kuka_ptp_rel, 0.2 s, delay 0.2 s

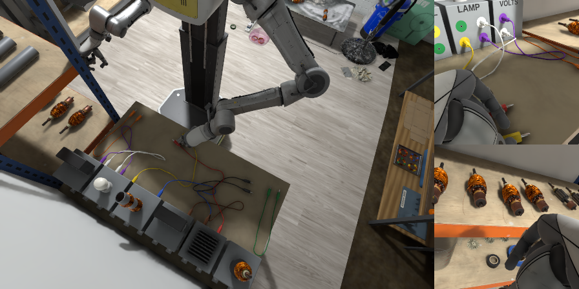R joints -34 11 -12 134 -12 -65 49, 327 -329 847, 12 17 -98, 82 -57 0, 13, tips 16 30 122, 18 72 124, 7 47 80, -11 44 71. L joints 4 62 -57 118 30 -19 54, 400 212 816, -18 -50 -85, -94 33 0, 4, tips 17 -37 122, 19 -66 124, 7 -47 80, -11 -44 71. Torso joints 841. Base. Camera 739 484 1720, -38 -13 -92, -49 87 8

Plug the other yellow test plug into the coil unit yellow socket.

R: GRIP(13.7)
L: PTP_REL {A1 -0.03, A2 -0.07, A3 -0.02, A4 -0.09, A5 -0.01, A6 0.04, A7 -0.05}
L: GRIP(6.1)
